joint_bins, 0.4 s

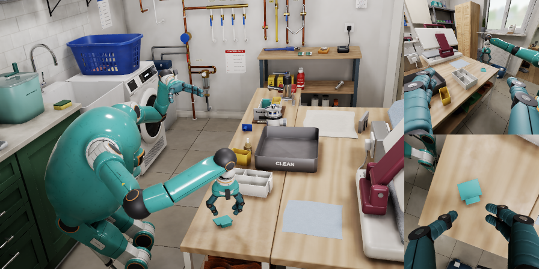R joints 72 81 -19 86 -83 107 -164, 518 -392 83, -5 24 -97, 99 16 -1, 51, tips 0 -35 145, 12 33 146, -12 33 146. L joints 40 65 45 140 -67 65 -89, 374 183 311, 46 -87 -19, -88 -47 -3, 126, tips 0 75 145, 12 -74 147, -12 -74 147. Torso joints 346. Base. Camera 526 -1556 899, -5 91 -41, 100 2 -8

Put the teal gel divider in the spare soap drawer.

136 125 118 126 124 130 126 103 128 128 128 128 128 128 128 128 128 128 127 128 128 128 128 127 255 128 128 128 128 128 128 128 128 128 129 128 128 128
